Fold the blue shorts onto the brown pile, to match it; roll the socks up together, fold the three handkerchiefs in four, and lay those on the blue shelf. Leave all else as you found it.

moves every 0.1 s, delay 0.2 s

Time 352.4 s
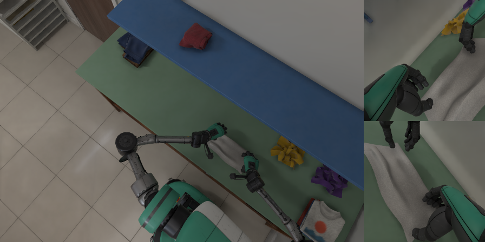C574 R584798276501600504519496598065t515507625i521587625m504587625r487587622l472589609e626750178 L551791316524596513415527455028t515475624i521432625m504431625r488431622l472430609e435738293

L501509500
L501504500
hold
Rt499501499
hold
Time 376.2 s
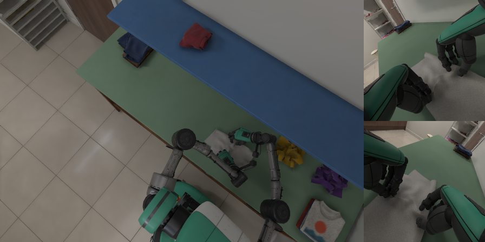C574 R574798306486598487415495553020t516530625i521559626m504571625r487559622l472560609e599749219 L559798288511597523557512419000t516466624i521453625m504454624r488453621l472451609e499731297

Rt499506500i500494500r500495500l500495500
Rt500506500i500493499r500494500l500495500
Rt500507499i500493498m500501500r500494499l500495500
Ri500496499r500494499
Rt501517494i499490496m500495499r500502500l500505500
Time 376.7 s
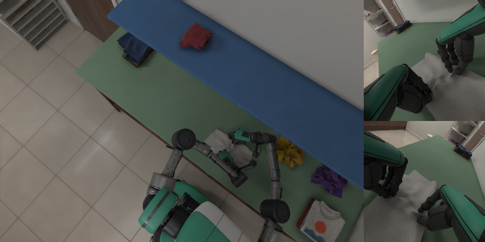C574 R574798306486598487415495553013t515534626i521552626m504572625r487553622l472552609e599749220 L559798288511597523557512419000t516466624i521453625m504454624r488453621l472451609e499731297

R501503500t503532486i498482492m500491498
Rt506543476i497474487m500487496
Ri497474487
Ri498472486
Rl501499500
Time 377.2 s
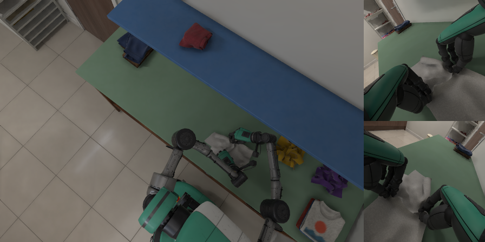C574 R574798306486598486415496553002t513542623i521554627m504564624r487552622l472556609e599749220 L559798288511597523557512419000t516466624i521453625m504454624r488453621l472451609e499731297

hold
hold
R500503500
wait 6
R501503500
hold
hold
hold
R501501500 L500500500
R501499500 L500497500e502492499
R501495501 L500494501e502486499
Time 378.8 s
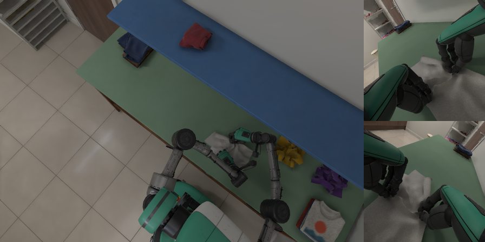C574 R574798306486598486415496553001t514543623i522554627m504564624r487553621l473555609e599749220 L559798288511597523557512419000t516466624i521453625m504454624r488453621l472451609e499731297

R502492502 L500491501e501484499
R502492503t507532482i496473487m501496499 L500490502e500486499
R502494504t506524488i497477490m501499500 L500491503e501487498
R503496505t505516493i497481492m500501500 L502492506e501488498
R505497506t505513495i497483493r500499500 L503493507e499488499
